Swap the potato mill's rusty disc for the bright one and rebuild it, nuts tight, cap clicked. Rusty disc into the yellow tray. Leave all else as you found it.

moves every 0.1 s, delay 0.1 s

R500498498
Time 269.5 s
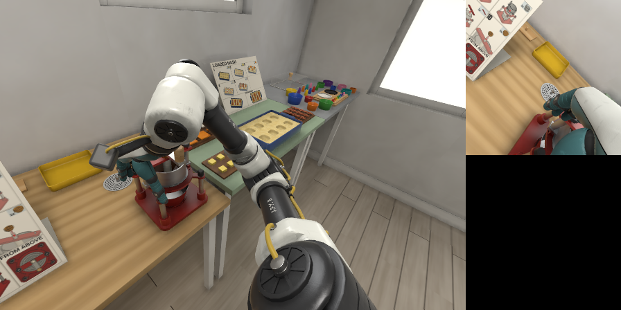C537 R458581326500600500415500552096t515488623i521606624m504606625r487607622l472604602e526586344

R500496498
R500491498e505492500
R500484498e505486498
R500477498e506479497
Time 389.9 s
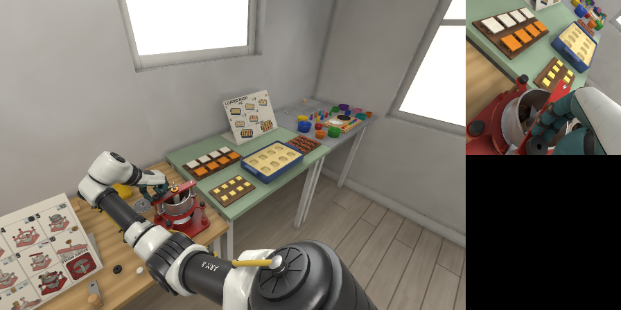C534 R430632381500600500554500584021t516525625i524561626m506561626r490540566l478539559e472615307

R501498498500440500500m500495498
R501498499500439500500t499512497i498492497m500494497r500500497l501500497
R500498499500440500500t500513497i498491497m500493497r500500497l501500498
R500498499500441500500t500514496l500500498
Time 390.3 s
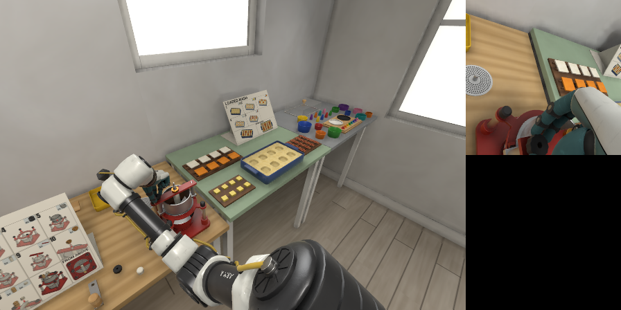C534 R430632381501600500476500597019t516526624i524560626m506561625r490540562l479539556e489623311

R500497498500441501500r500500497l500500498
R501498498499442501500l500500498
R501498498499443500500r500501497l500501498
R501498499499443500500
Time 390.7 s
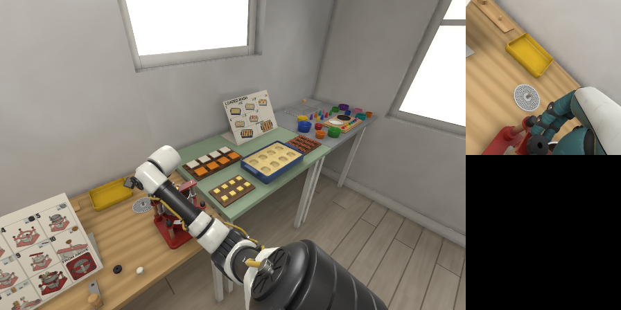C534 R429632381501600500413500550019t515527624i524560626m507561625r490540559l479539553e505618324

R500497499499444501500
R501497499499445501500r499501499l500501499
R501498499499446500500
R501497499499461500500
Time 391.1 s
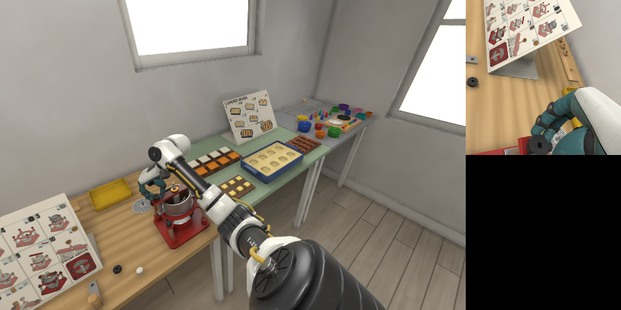C534 R429632380500600501403501476019t515527624i524560626m507561625r490541557l478541552e499607333

R500497498499481500500t499514496r500501499l500501499
hold
Rt499511498i499493498m499495498r500501499
Rt500510498i499494498m500496498
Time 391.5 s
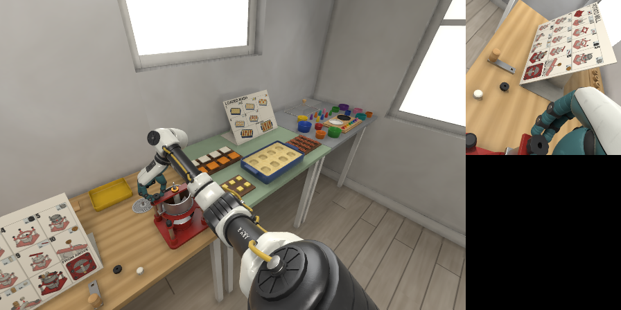C534 R430632380500600500412500452019t514526624i524560626m507561625r490542556l478542551e496604334

R501498499500500500500
Rm500495498r500501500
R501496499
R501494499
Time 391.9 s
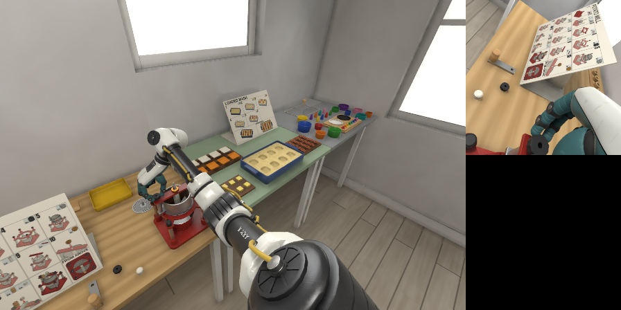C534 R430632380500600500412500452019t514526624i525560626m506562625r490543556l478542551e495604334

R501493499
R500494498
hold
hold
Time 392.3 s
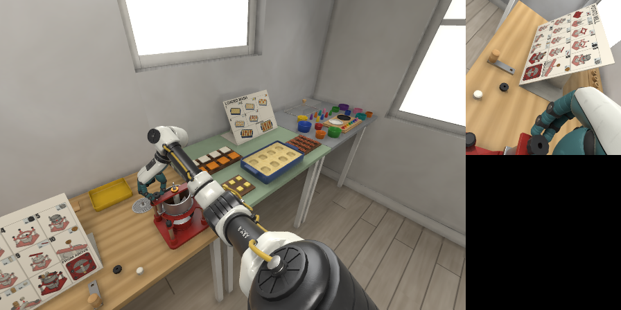C534 R430630380500600500412500452019t514526624i525560626m506562625r490543556l478542551e495603334

hold
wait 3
Rt502510498
R500499498
hold
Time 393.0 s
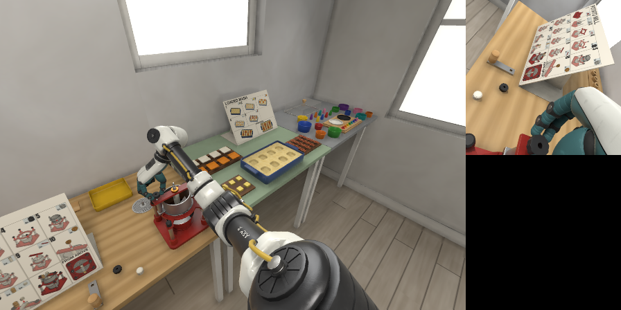C534 R430630380500600500412500452019t515526624i525560626m506561625r490543556l478542551e495603334

hold
hold
R500486498500501500500
R499476497500504500500
R492479492500516500500
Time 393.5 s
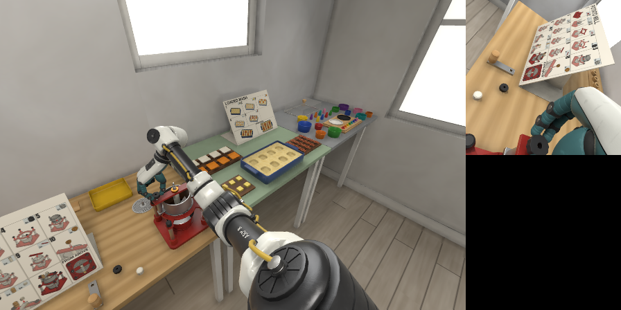C534 R429628380500600500412500453019t515526624i525560626m506561625r490543556l478542551e495602335

R485493487500528500500
R481504483500535500500
R480507483501537501500t501513497i498493498
R479507483501538500500t501514497i498492498m500494498
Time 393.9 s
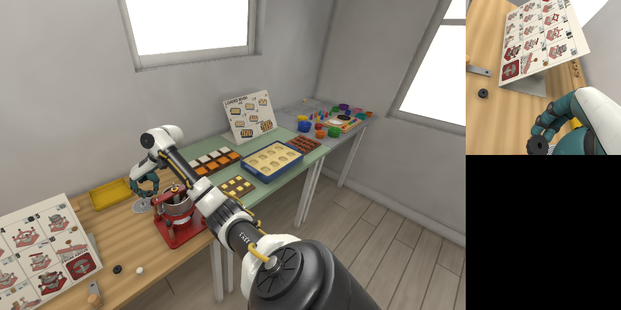C534 R423626376500600500401500489019t515526624i524560626m506561625r490543556l478542551e497612328

R479507484500538500500t501515496i498492497
R479507484500538500500
R480511484500538500500
R480520484501538500500
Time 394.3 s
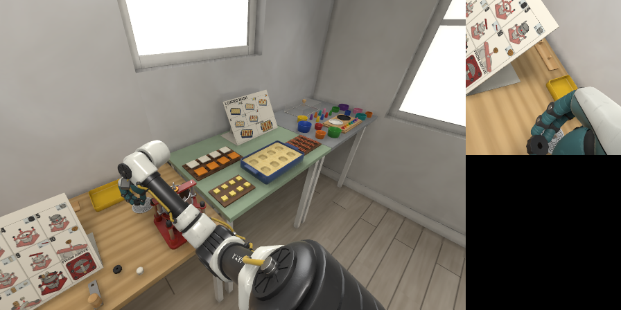C534 R415629370500600499408500540019t515527624i524560625m506561625r490543556l478542551e487621313

R481534485501536499500
R486551487501528499500
R490562491501519499500
R496569495500509499500
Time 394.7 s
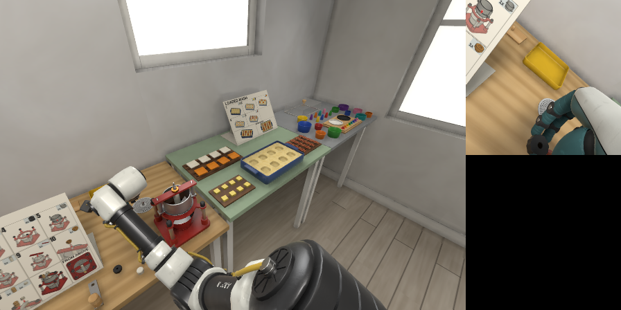C534 R409645366500600500434500576019t515527624i524560625m506561625r490543556l478542551e480626297

R499569498500504500500
R501565499
R501558498
R501544498
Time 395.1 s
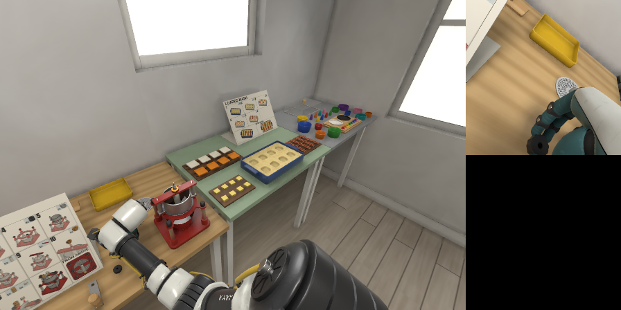C534 R408672365500600499439500579019t515527624i524560625m506561625r490543556l478542551e483629293

R501529498
R500513499
Rt500510498i499494498m500496498
hold
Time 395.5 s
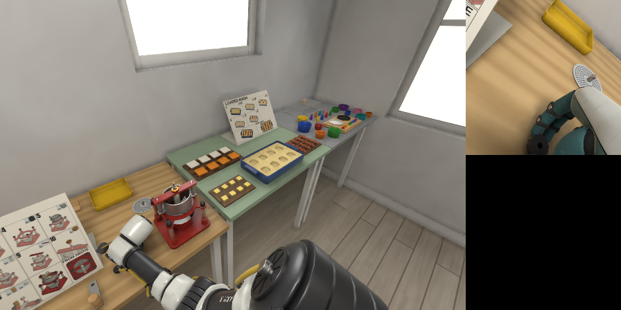C534 R408683365500600500439500579019t515527624i524560625m506561625r490543556l478542551e483629293

hold
hold
hold
R501499500
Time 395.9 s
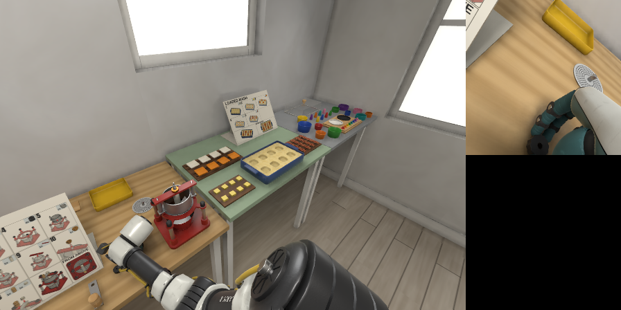C534 R408683365500600500439500579019t515526624i524560625m507561625r490543556l478542551e483629293

hold
hold
R500498499
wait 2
R500498499500499500500t500505499i499497499m500498499
Rt501500500i500499500m500499500
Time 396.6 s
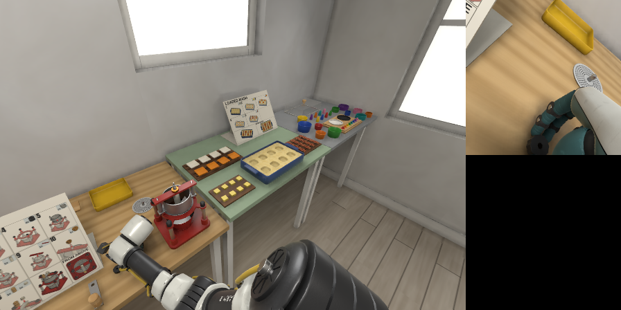C534 R408683365500600500439500579020t515526624i524560625m507562625r490543556l478542551e483628293

Rt500498500i500502500m500502500
Rt500496500i500504500m500504500
Rt500491500i501514500m500512500r500499502l500499501
R500497498t500498500i500507500m500505500r500500503
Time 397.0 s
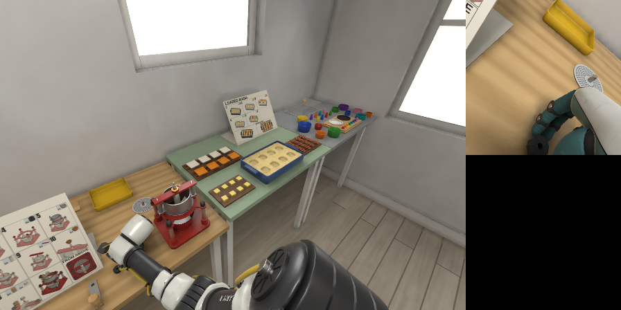C534 R408683365500600500438500579030t515521625i525566626m507567625r490543556l478542551e483628294

R500487498t500495500i499510500m500509500r500499504l501498505
R500475498t500499500l501499503
R500457499r500497504l501499506
R501444499r500498504
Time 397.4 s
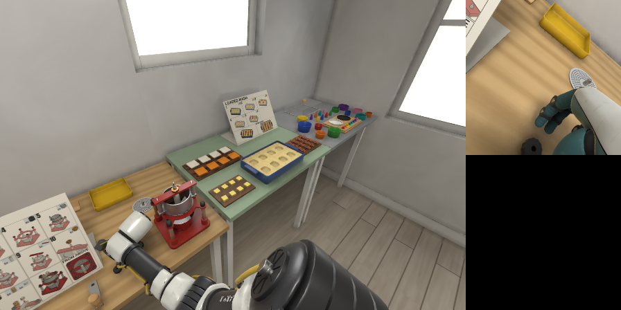C534 R408674365500600500438500579043t515517625i524576626m507575625r490541561l479540556e483629293

R501434499r500499505
R502431500r500500502l500500502
R507431505r500500502
R516435511
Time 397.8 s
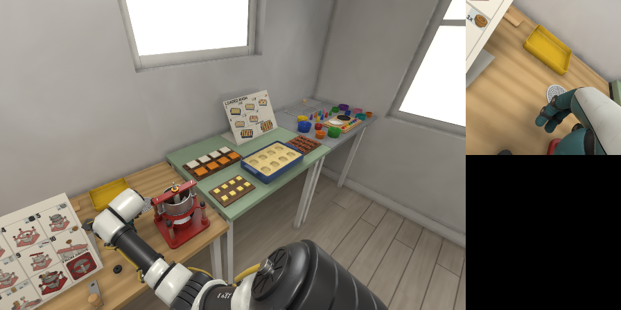C534 R408652365500600500438500579043t515518625i524576626m507576625r490540565l479539559e481627295

R528444521500499499500
R539454529
R549470535500499500500
R553480538500499500500
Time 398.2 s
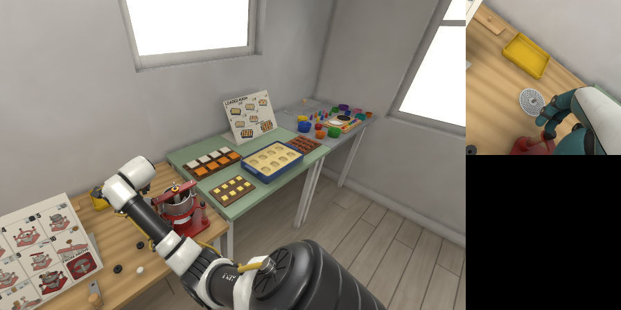C534 R423630377500600500438500578043t515518625i524576626m507576625r490540566l478539560e489622312

R552488538500498500500
R549489536
R536497525
R522504515
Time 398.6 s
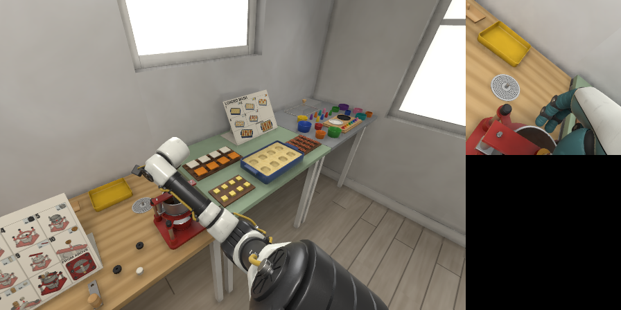C534 R441627390500600500436500577043t515518625i524576626m507576625r490540566l478539560e511617326

R509506505
hold
hold
hold
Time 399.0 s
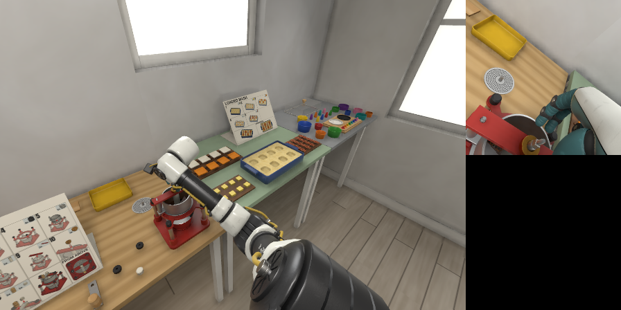C534 R443629392500600500436500577043t515518625i524576626m507576625r490540566l478539560e515616327

hold
R500506499500499500500
R500513499500498500500
R500517498
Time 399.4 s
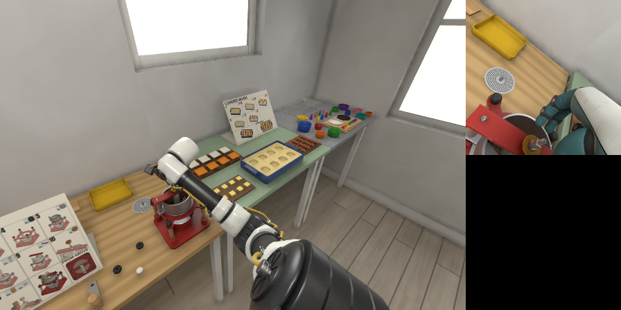C534 R443632392500600500435500576043t515518625i524576626m507576625r490540566l478539560e515617327

R500514499t500506500i500494500m500495500
R500508499
R500502499t500506500i500494500m500495500
Rt500505500i500494500m500495500
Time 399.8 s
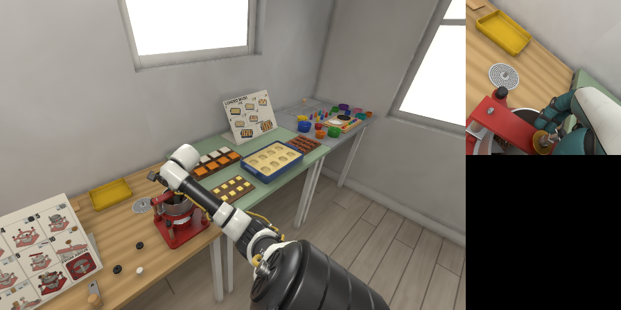C534 R443636392500600500435500576032t515523625i524570626m507571625r490540566l478539560e516618325

Rt500505500i500494500m500495500
Rt500505500i500494500m500495500
Rt500502499i500498499m499500500
Rt501510497i499495498m499497498r500500499l500500499
R500499498t502518495i499491497m499493497r500500497l501500497
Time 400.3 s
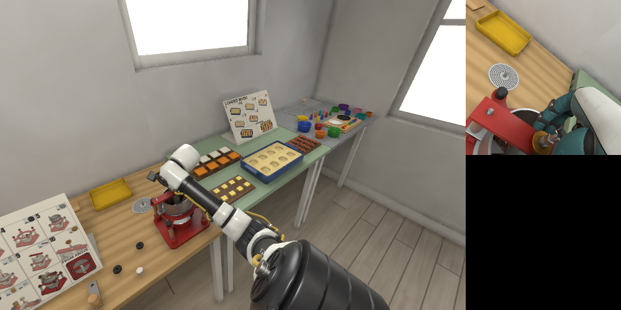C534 R443636392500600500435500576027t515525625i524567626m506567625r490540566l478539559e516618325

Rt502523493i498488496m500490496
Rr500500497l501501497
Ri498488497m500491497r500500497l501500498
Rr500500497l500500498
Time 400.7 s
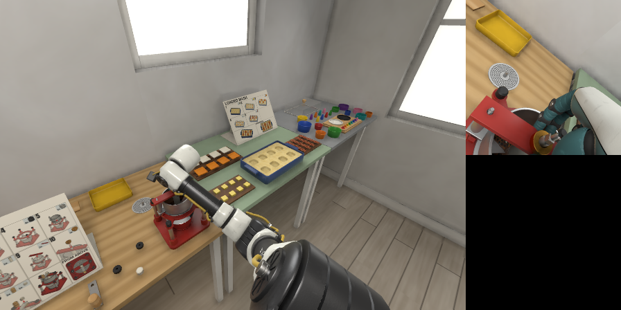C534 R443637392500600500435500576024t515527624i523566625m506567625r490540562l479540556e516618325

R500496499r500500497l500500498
R500488499
R500479499r500501497l500501498
R500471498
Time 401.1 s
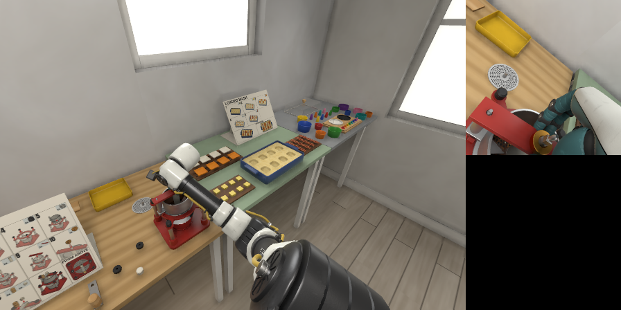C534 R443633392500600500435500576024t515527624i523566626m506567625r490540559l479540553e515617326

R500467498
R500463498r500501499l500501498
R498463497
R487469487500497500500
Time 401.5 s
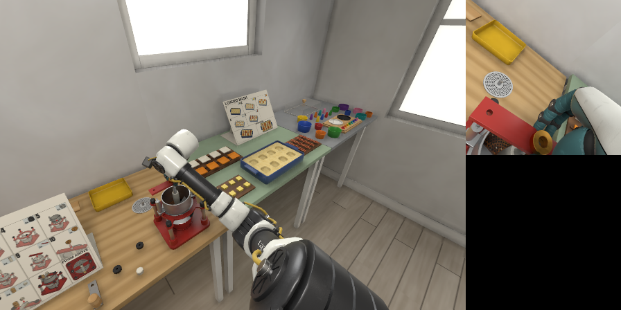C534 R443620392500600500435500576024t515527624i523566626m506567625r490541557l478541551e513613330

R475478475500493500500r499501499
R463495463500489500500
R456509457500488499500
R453518455499487499500
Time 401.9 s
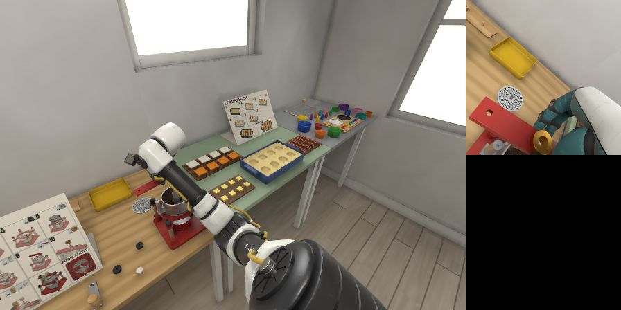C534 R430618380500600500426500567024t515527624i523566626m506567625r490542556l478542551e497617323

R454520455499487500500
R457523457500487501500
R459528459500488500500
R464537464500489500500
